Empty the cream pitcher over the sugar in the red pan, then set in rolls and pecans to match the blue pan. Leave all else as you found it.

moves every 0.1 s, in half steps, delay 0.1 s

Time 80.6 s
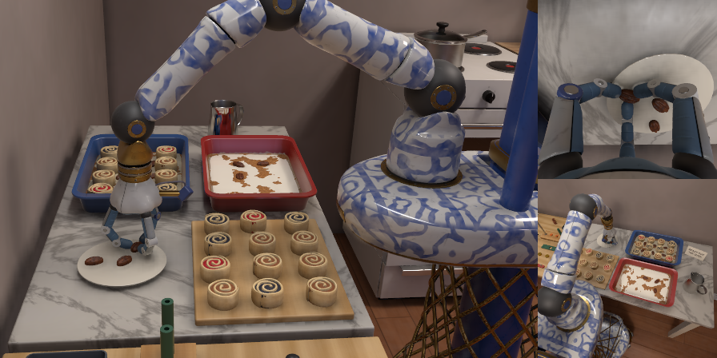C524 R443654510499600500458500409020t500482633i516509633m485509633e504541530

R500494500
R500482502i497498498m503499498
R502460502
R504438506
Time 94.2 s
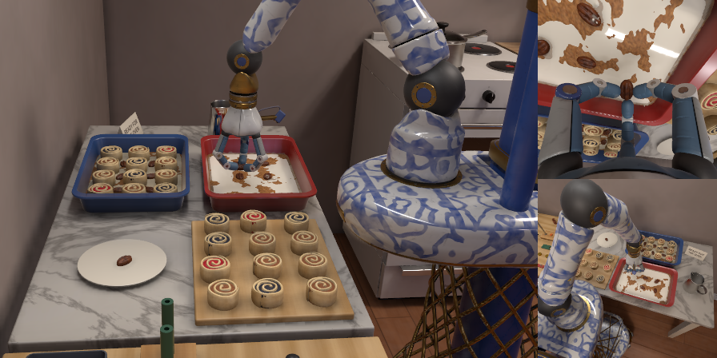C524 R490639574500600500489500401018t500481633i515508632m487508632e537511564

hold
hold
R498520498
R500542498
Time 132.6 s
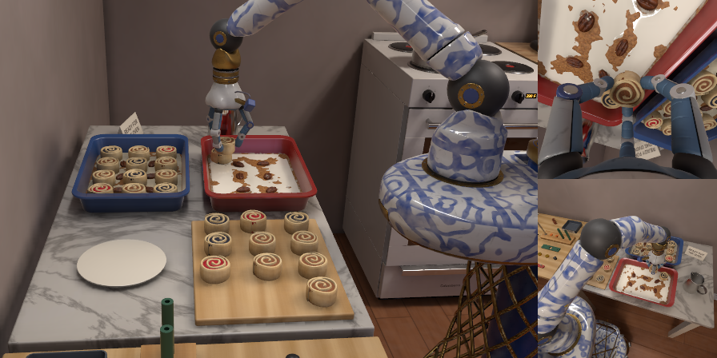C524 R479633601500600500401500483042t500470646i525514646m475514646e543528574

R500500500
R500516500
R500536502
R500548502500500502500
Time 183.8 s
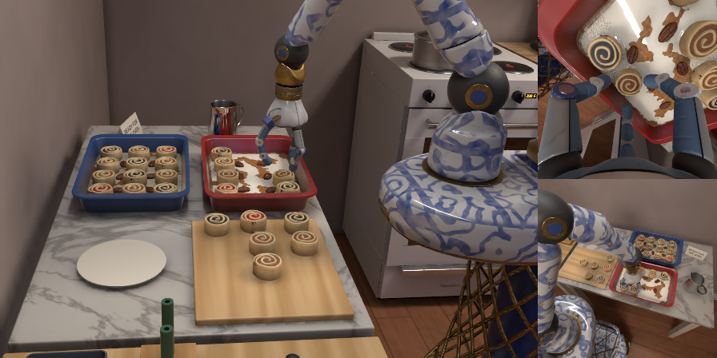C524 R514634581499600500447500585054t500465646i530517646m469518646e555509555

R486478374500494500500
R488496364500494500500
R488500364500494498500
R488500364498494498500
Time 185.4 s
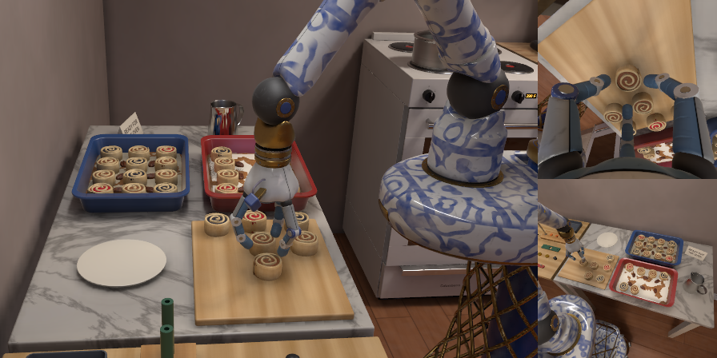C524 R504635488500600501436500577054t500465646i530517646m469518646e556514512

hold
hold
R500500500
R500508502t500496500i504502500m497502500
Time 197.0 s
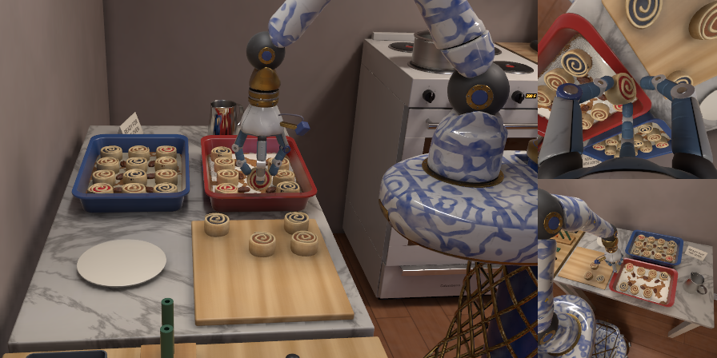C524 R500629553500600500415500448043t500470647i525515646m475515646e556508550

R518500628500472500500
R518500628502472500500
R516500630502472500500
R516498628502472500500
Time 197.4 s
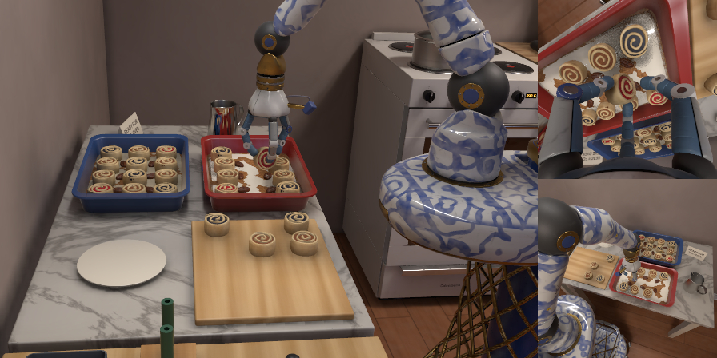C524 R504629580500600500427500432043t500470647i525515646m475515646e559509563

R516498628500472500500
R516498628500472500500
R516504618502474500500
R514508602502478500500
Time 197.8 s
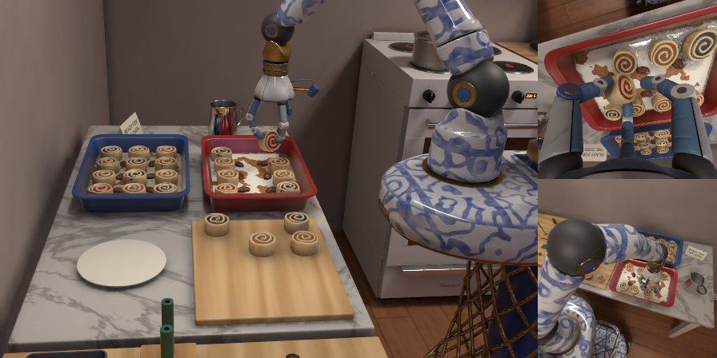C524 R508629608500600500443500418043t500470647i525515646m475515646e562513577

R508516574502484500500
R506524546502490500500
R502520522502494502500
hold
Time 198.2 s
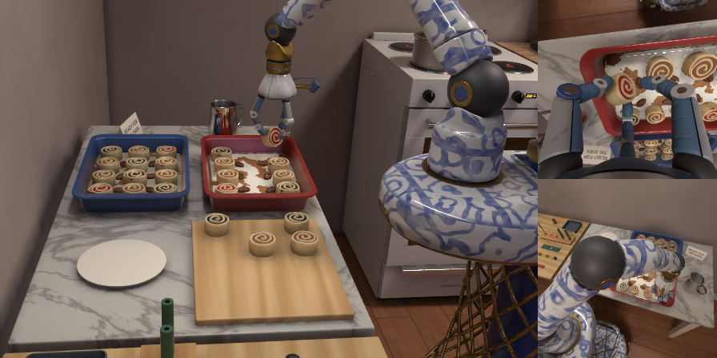C524 R510633622501600500452500412043t500470647i525515646m475515646e563519586

hold
hold
hold
hold
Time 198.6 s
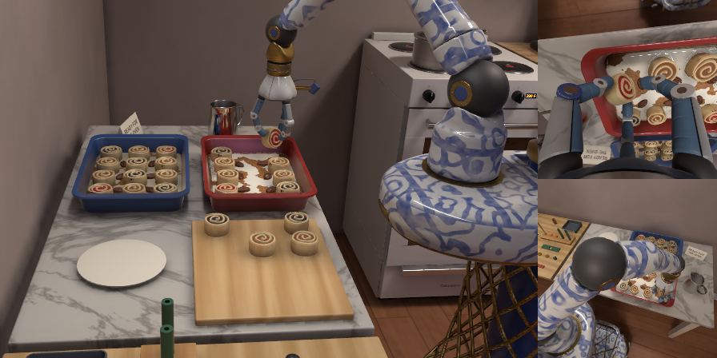C524 R510634622500600501452500412043t500470647i525515646m475515646e563520587

hold
hold
hold
hold
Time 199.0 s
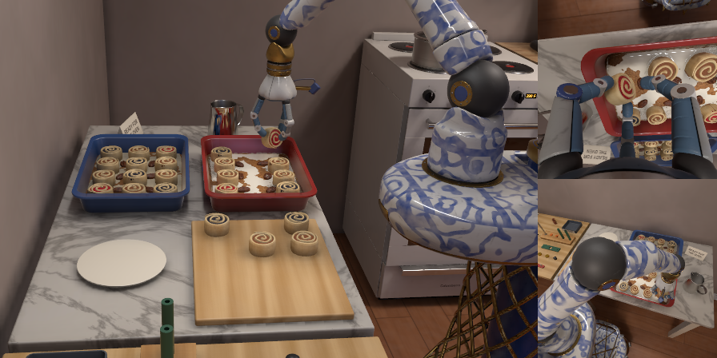C524 R510634622500600501452500412043t500470647i525515646m475515646e563520587

hold
hold
hold
hold
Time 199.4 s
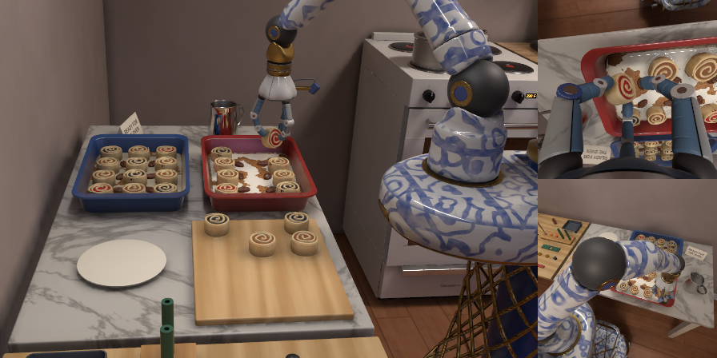C524 R510634622500600501452500412043t500470647i525515646m475515646e563520587

hold
hold
hold
hold
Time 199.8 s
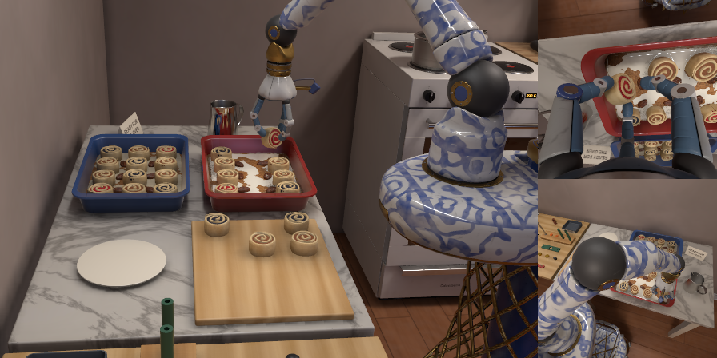C524 R510634622500600501452500412043t500470647i525515646m475515646e563520587

hold
hold
hold
hold
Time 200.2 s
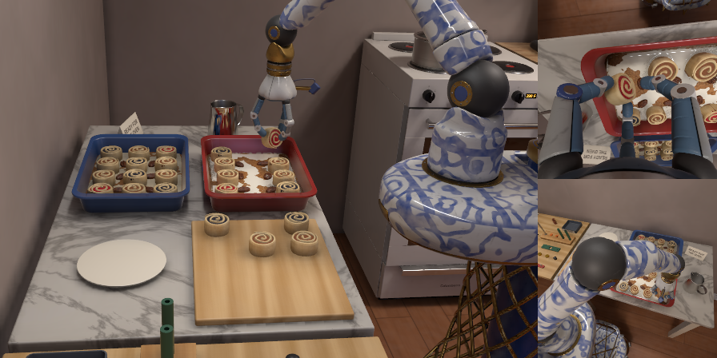C524 R510634622500600501452500412043t500470647i525515646m475515646e563520587

hold
hold
hold
hold
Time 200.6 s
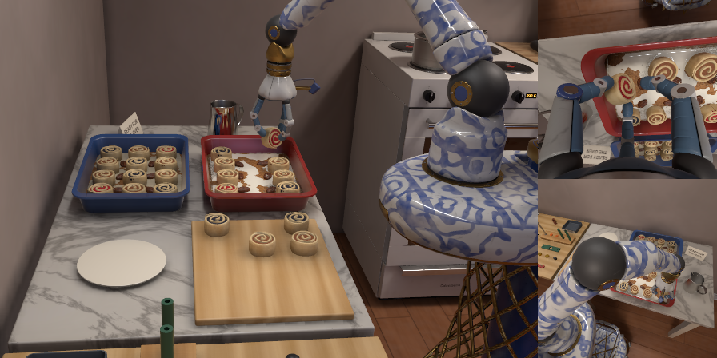C524 R510634622500600501452500412043t500470647i525515646m475515646e563520587

hold
hold
hold
hold
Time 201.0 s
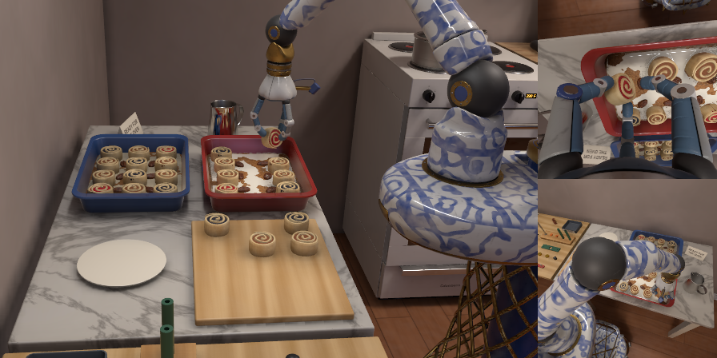C524 R510634622500600501452500412043t500470647i525515646m475515646e563520587

hold
hold
hold
hold
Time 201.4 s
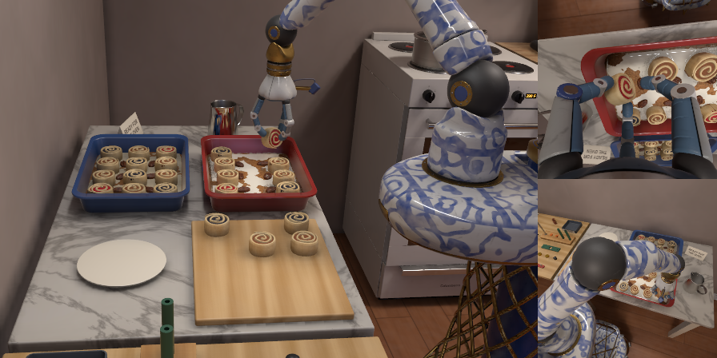C524 R510634622500600501452500412043t500470647i525515646m475515646e563520587

hold
hold
hold
hold
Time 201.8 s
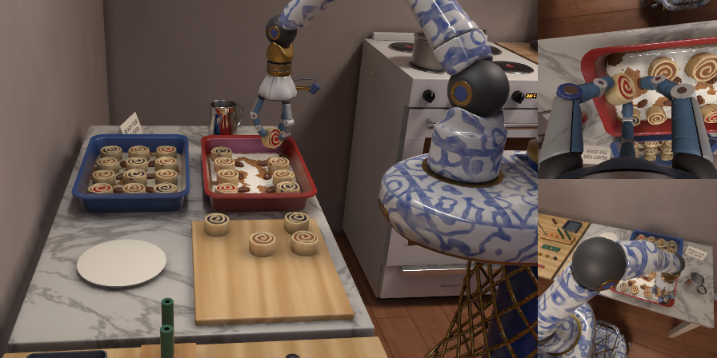C524 R510634622500600501452500412043t500470647i525515646m475515646e563520587

hold
hold
hold
hold
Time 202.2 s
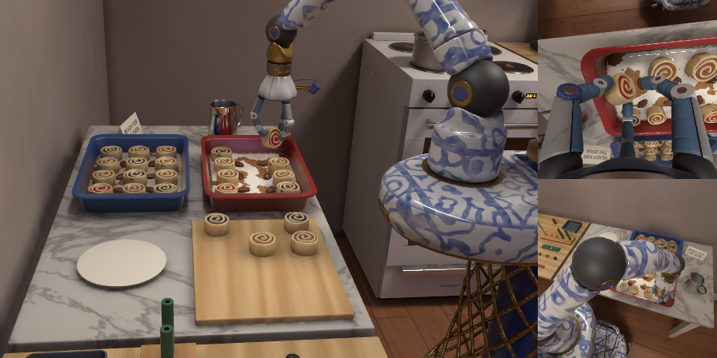C524 R510634622500600501452500412043t500470647i525515646m475515646e563520587

hold
hold
hold
hold
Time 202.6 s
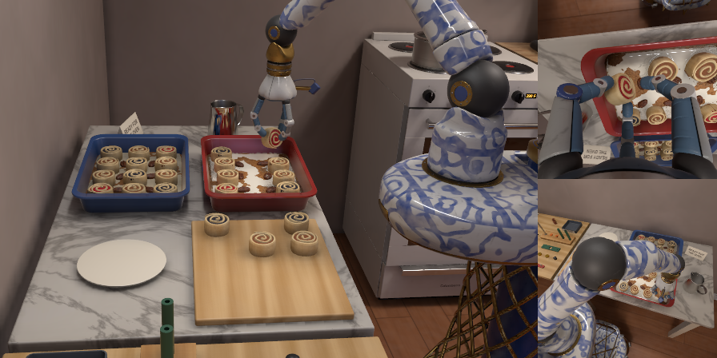C524 R510634622500600501452500412043t500470647i525515646m475515646e563520587

hold
hold
hold
hold
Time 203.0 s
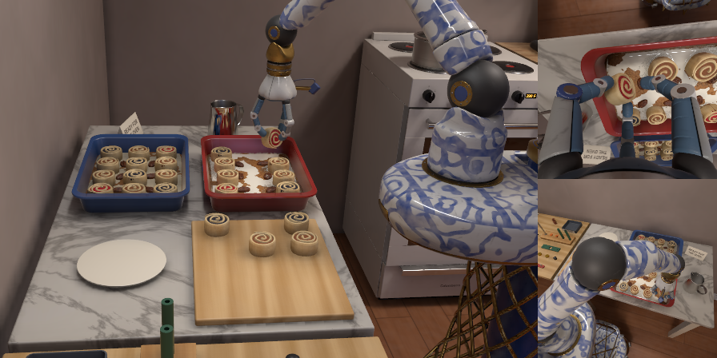C524 R510634622500600501452500412043t500470647i525515646m475515646e563520587

hold
hold
hold
hold
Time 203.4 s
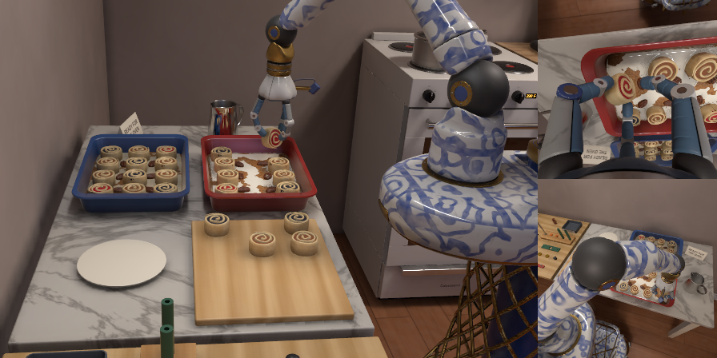C524 R510634622500600501452500412043t500470647i525515646m475515646e563520587

hold
hold
hold
hold
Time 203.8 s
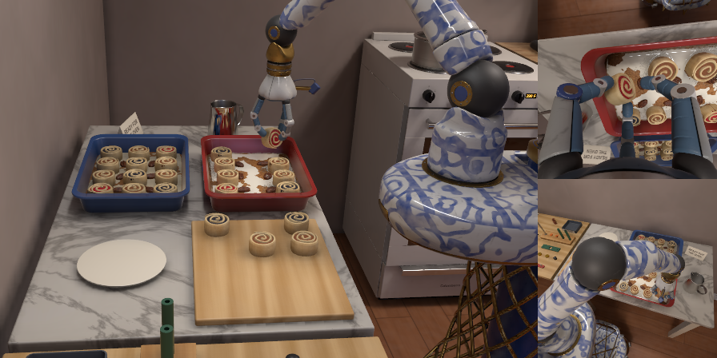C524 R510634622500600501452500412043t500470647i525515646m475515646e563520587

hold
hold
hold
hold
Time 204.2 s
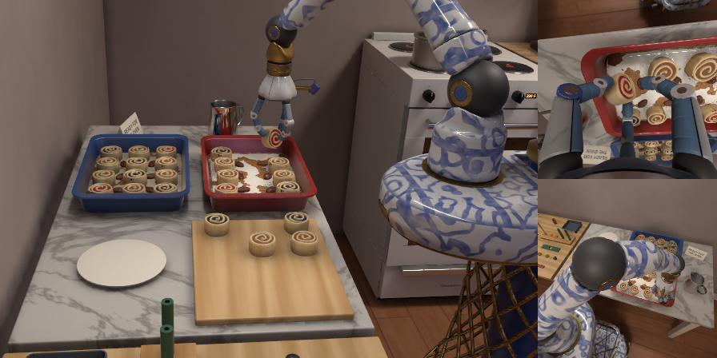C524 R510634622500600501452500412043t500470647i525515646m475515646e563520587

hold
hold
hold
hold
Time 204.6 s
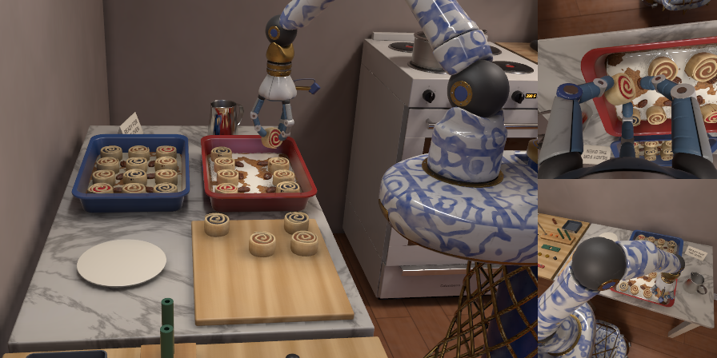C524 R510634622500600501452500412043t500470647i525515646m475515646e563520587

hold
hold
hold
hold
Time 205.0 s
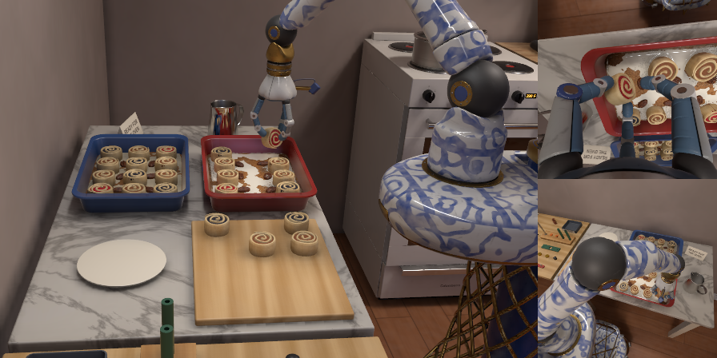C524 R510634622500600501452500412043t500470647i525515646m475515646e563520587

hold
hold
hold
hold
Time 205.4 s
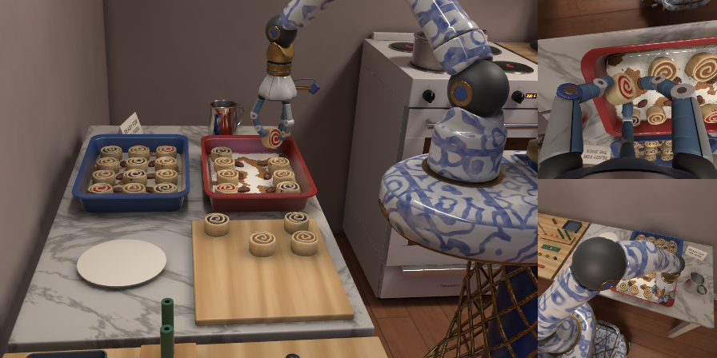C524 R510634622500600501452500412043t500470647i525515646m475515646e563520587

hold
hold
hold
hold
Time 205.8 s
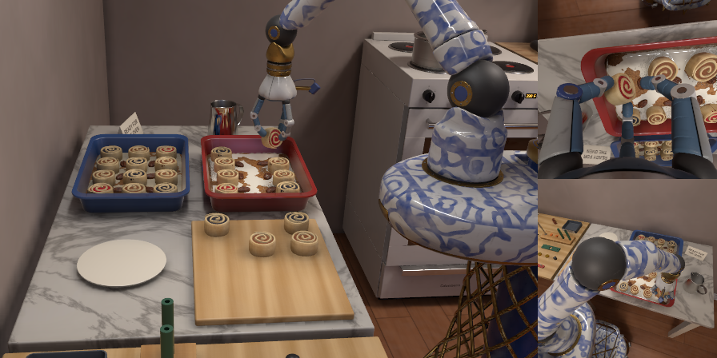C524 R510634622500600501452500412043t500470647i525515646m475515646e563520587

hold
hold
hold
hold
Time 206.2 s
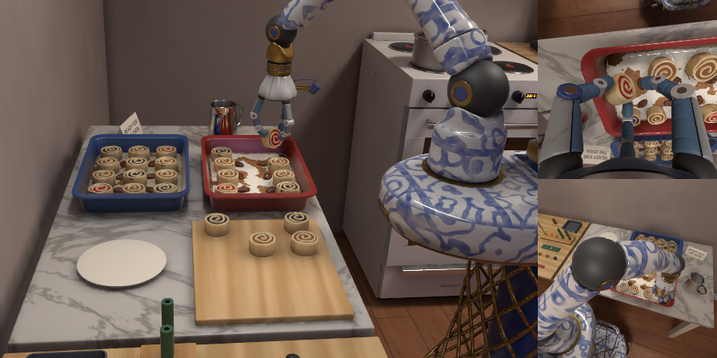C524 R510634622500600501452500412043t500470647i525515646m475515646e563520587

hold
hold
hold
hold
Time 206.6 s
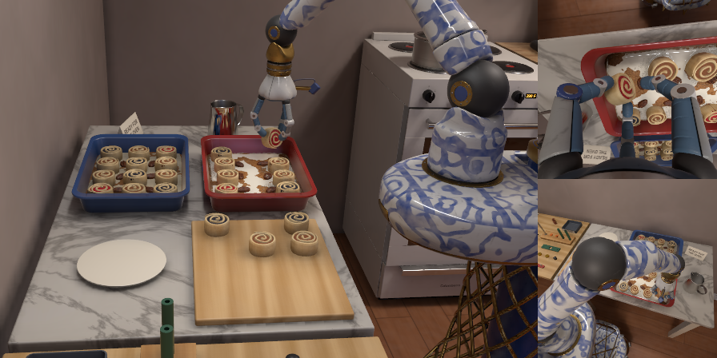C524 R510634622500600501452500412043t500470647i525515646m475515646e563520587

hold
hold
hold
hold
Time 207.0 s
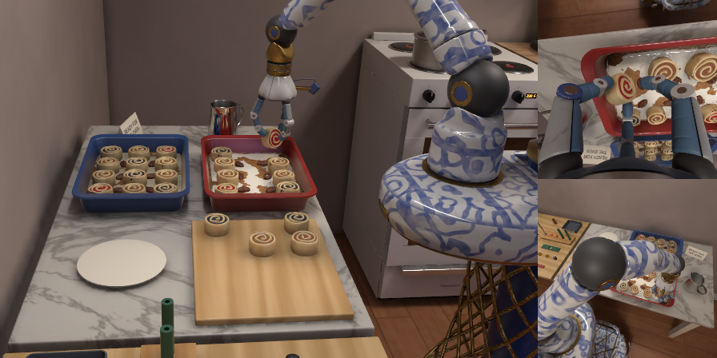C524 R510634622500600501452500412043t500470647i525515646m475515646e563520587

hold
hold
hold
hold
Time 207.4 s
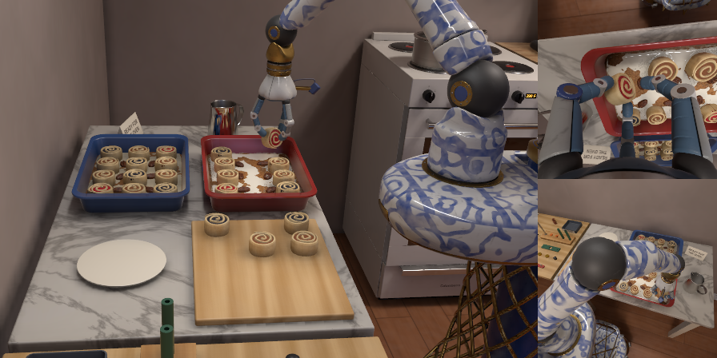C524 R510634622500600501452500412043t500470647i525515646m475515646e563520587

hold
hold
hold
hold
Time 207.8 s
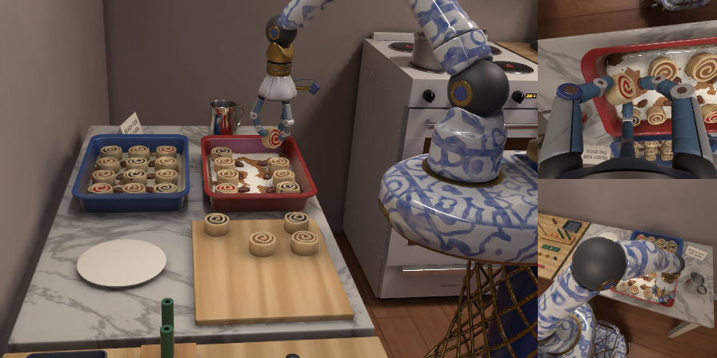C524 R510634622500600501452500412043t500470647i525515646m475515646e563520587

hold
hold
hold
hold
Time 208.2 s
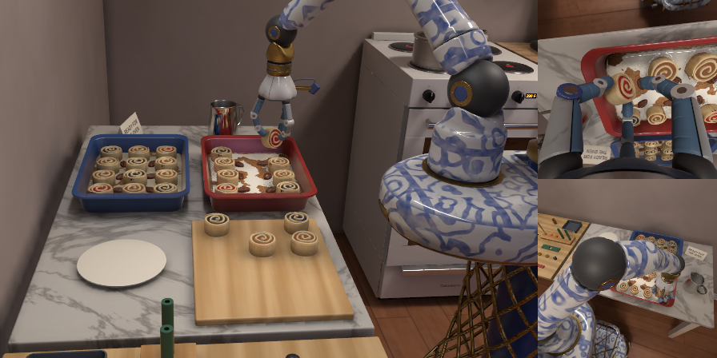C524 R510634622500600501452500412043t500470647i525515646m475515646e563520587

hold
hold
hold
hold
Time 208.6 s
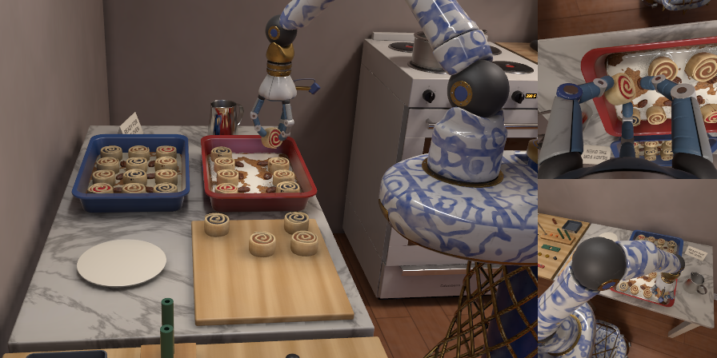C524 R510634622500600501452500412043t500470647i525515646m475515646e563520587

hold
hold
hold
hold
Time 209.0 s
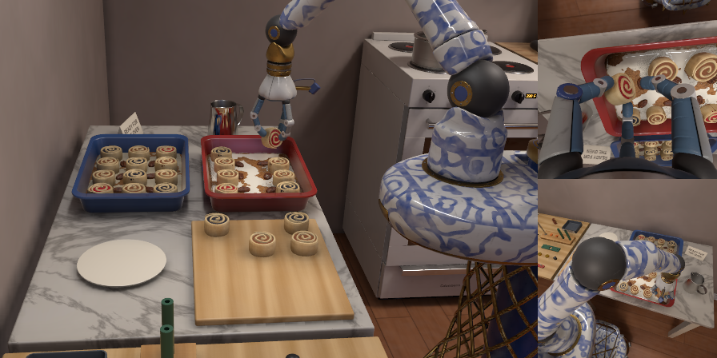C524 R510634622500600501452500412043t500470647i525515646m475515646e563520587

hold
hold
hold
hold
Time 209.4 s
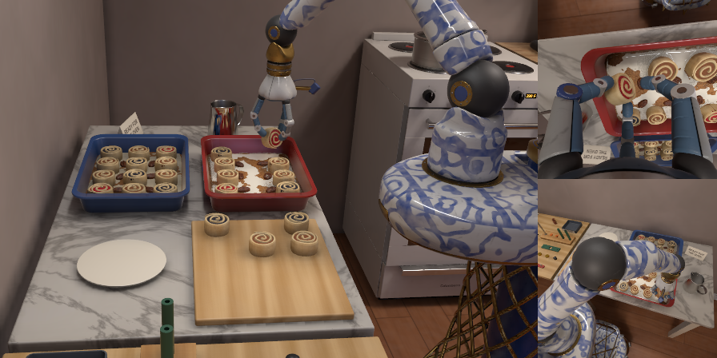C524 R510634622500600501452500412043t500470647i525515646m475515646e563520587

hold
hold
hold
hold
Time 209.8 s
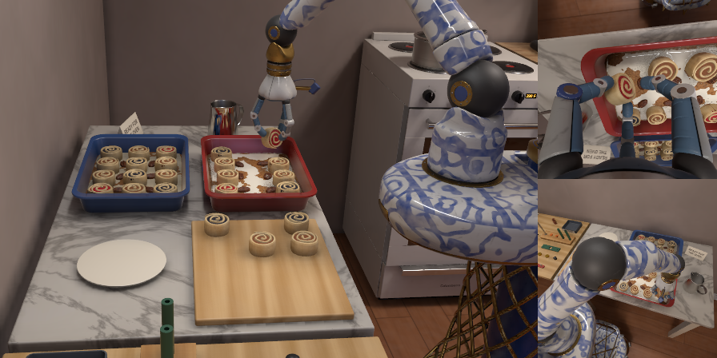C524 R510634622500600501452500412043t500470647i525515646m475515646e563520587

hold
hold
hold
hold
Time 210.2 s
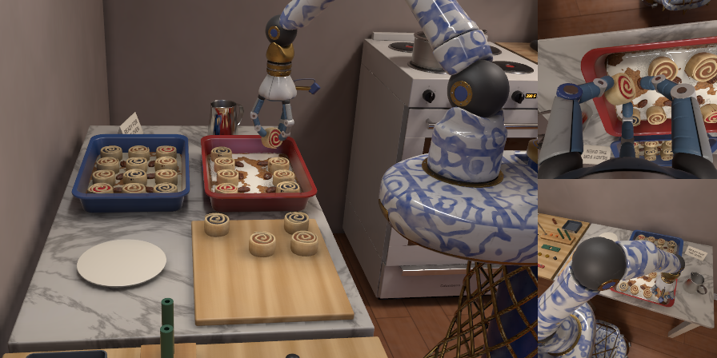C524 R510634622500600501452500412043t500470647i525515646m475515646e563520587

R500500500500506500500
R498500500500514500500
R494500500500524500500
R494500500500532500500
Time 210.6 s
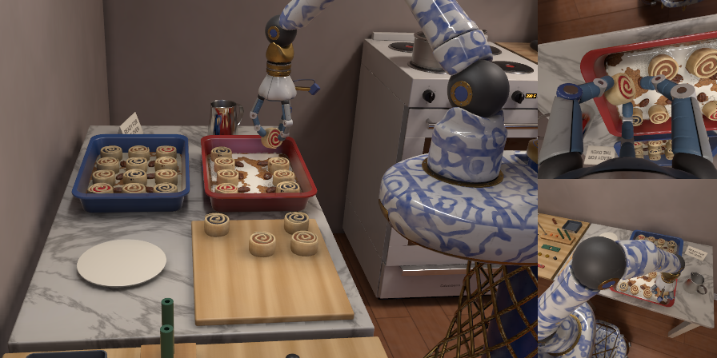C524 R509634622500600501446500416043t500470647i525515646m475515646e562520587

R494500500500540498500
R490500500500546500500
R490500500500550500500
R492500500500550500500
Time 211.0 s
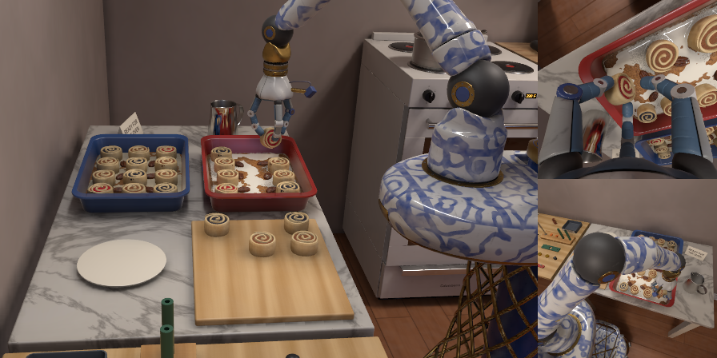C524 R507634622500600500423500436043t500470647i525515646m475515646e559520585

R490500498500550500500
R490500500500550500500
R490500500502550500500
R490500500502550500500
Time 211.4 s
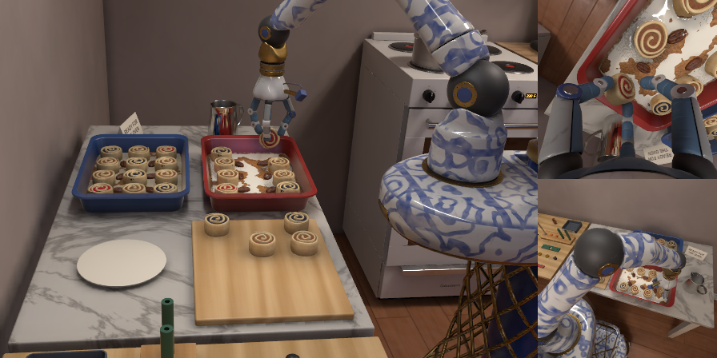C524 R506634622500600500405500469043t500470647i525515646m475515646e556521583

R490500498500550500500
R490500500500550500500
R492500500500550500500
R490500498500550500500
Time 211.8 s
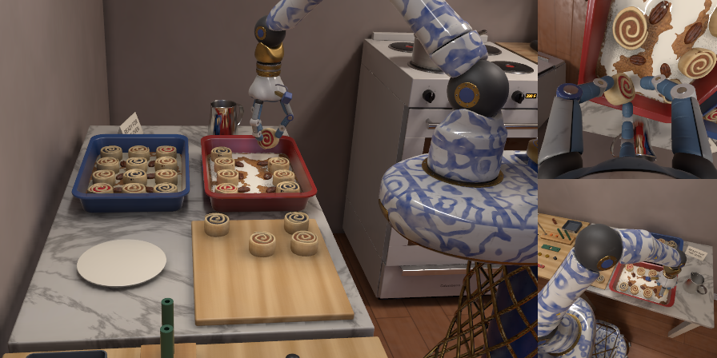C524 R503634622500600500400500506043t500470647i525515646m475515646e553522580

R490500500500550500500
R490500500500550500500
R490500500500550500500
R492500500502550500500i499499501
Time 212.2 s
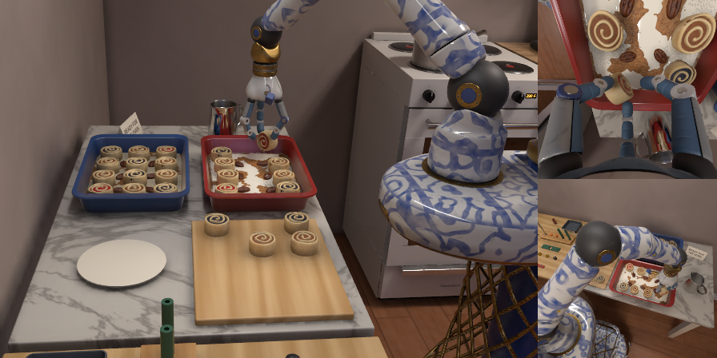C524 R501634622500600500409501542043t500470647i525515646m475515646e550523578

R492500500502548500500
R492502500500546500500t500501500i499499500m501499500
R494502498500540500500t500502500m502499500
R496502500500534500500t500501500m499500501
